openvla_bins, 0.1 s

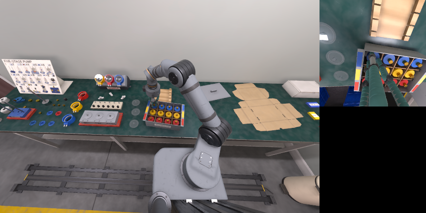R -45 -17 861, 1 59 81, 72 -57 41, 25. Base. Head 0 54. Camera 766, 0 -58 -81

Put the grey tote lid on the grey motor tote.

128 126 126 128 128 128 50 128 128 128 128 128
